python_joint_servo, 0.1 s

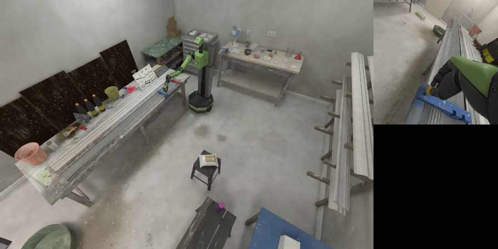R joints 61 -3 40 -63 -3, 767 -114 828, 0 0 -100, 100 9 0, 3, tips 15 38 124, 21 56 125, 4 56 125, -13 51 122. Torso joints 600. Base. Camera 2014 1524 2388, -46 -45 -76, -67 74 -4
arm.servo_j([1.057, -0.056, 0.691, -1.102, -0.050])
arm.gripper.move(0.003)
arm.move_thumb(0.015, 0.038, 0.124)
arm.move_index(0.021, 0.056, 0.125)
arm.move_middle(0.004, 0.056, 0.125)
arm.move_ring(-0.013, 0.051, 0.122)
torso.move(0.600)
base.move(0.000, 0.000, 0.000)

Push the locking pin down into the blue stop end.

arm.servo_j([1.059, -0.056, 0.685, -1.100, -0.044])
arm.gripper.move(0.000)
arm.move_thumb(0.015, 0.042, 0.124)
arm.move_index(0.021, 0.051, 0.125)
arm.move_middle(0.004, 0.051, 0.125)
